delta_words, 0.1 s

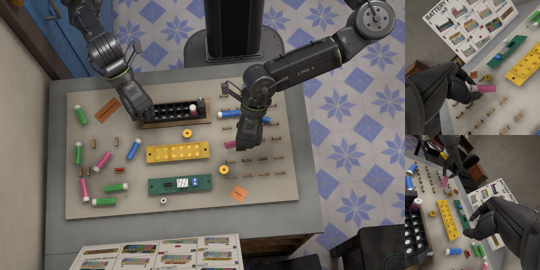R -209 1187 463, 2 98 -18, 63 -15 -76, 11, tips 13 22 105, 12 56 105, 6 37 62, -8 34 56, -18 33 50. L 27 1261 407, -13 99 1, 12 0 99, 5, tips 12 -27 104, 13 -52 105, 5 -37 55, -8 -34 50, -18 -34 45. Base. Camera 1364, -5 95 32, 100 6 0

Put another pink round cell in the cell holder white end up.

R right 0 open 1t500500500i500500500m500500500r500500499l500500500 L left 14 up 48 away 16 tipnear 2 cw 9 tipright 9 close 5t502481493i503518493m500500498r500500499l500500499 B500500500
